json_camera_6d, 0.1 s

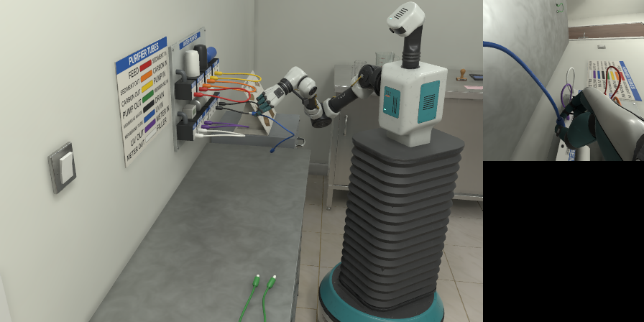R 65 -195 1988, -74 53 40, -25 33 -91, 2, tips 16 34 123, 16 58 124, 6 45 63, -10 43 56, -22 42 51. Base. Camera 1668, 0 -92 -40
{"arm": {"position": [0.065, -0.195, 1.988], "rotation": [0.619, 0.778, 0.111, -0.253, 0.330, -0.909], "gripper": 0.002, "thumb": [0.016, 0.034, 0.123], "index": [0.016, 0.058, 0.124], "middle": [0.006, 0.045, 0.063], "ring": [-0.010, 0.043, 0.056], "little": [-0.022, 0.042, 0.051]}, "base": [0.000, 0.000, 0.000]}

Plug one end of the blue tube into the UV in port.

{"arm": {"position": [0.062, -0.194, 1.992], "rotation": [0.621, 0.776, 0.108, -0.255, 0.330, -0.909], "gripper": 0.000, "thumb": [0.020, 0.067, 0.107], "index": [0.023, 0.028, 0.107], "middle": [0.006, 0.045, 0.063], "ring": [-0.011, 0.043, 0.056], "little": [-0.022, 0.042, 0.051]}, "base": [0.000, 0.000, 0.000]}
